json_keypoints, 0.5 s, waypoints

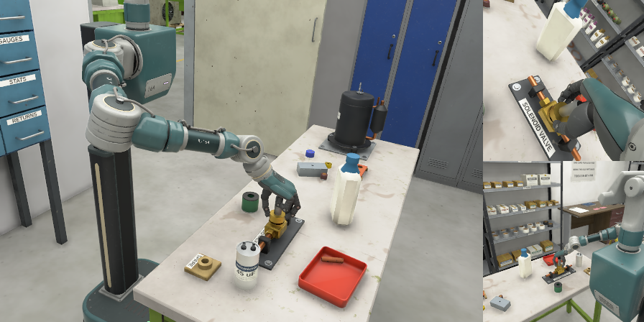R 592 -115 925, -1 1 -100, 89 45 0, 35, tips 14 21 124, 24 69 125, 6 72 125, -10 43 56, -22 42 51. Base. Camera 853 -996 1525, -36 82 -44, 90 43 7
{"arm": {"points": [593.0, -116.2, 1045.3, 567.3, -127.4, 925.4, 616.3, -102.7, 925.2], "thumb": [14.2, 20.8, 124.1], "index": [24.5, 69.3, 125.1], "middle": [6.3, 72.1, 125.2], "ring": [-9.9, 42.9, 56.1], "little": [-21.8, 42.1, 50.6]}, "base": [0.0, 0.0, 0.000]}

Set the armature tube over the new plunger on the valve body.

{"arm": {"points": [593.4, -116.9, 1046.8, 575.3, -107.4, 926.9, 611.3, -125.0, 926.7], "thumb": [15.2, 43.5, 118.3], "index": [22.7, 58.3, 122.3], "middle": [5.8, 59.4, 121.2], "ring": [-10.2, 42.3, 55.8], "little": [-21.1, 41.3, 51.2]}, "base": [0.0, -0.1, 0.000]}
